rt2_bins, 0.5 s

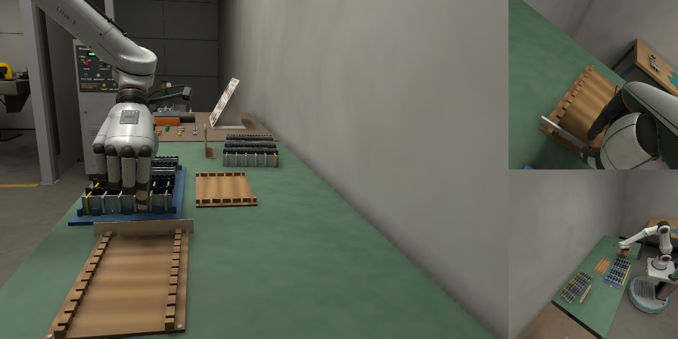R 518 -110 77, 0 1 -100, -19 -98 -1, 1, tips 22 50 176, 23 83 178, 9 62 106, -14 57 94, -30 55 85. Base. Camera 482 -863 344, 33 91 -26, 94 -34 2

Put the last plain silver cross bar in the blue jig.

0 127 120 122 128 128 128 251 128 128 128 128 128 128 128 128 128 128 128 128 128 128 128 128 128 128
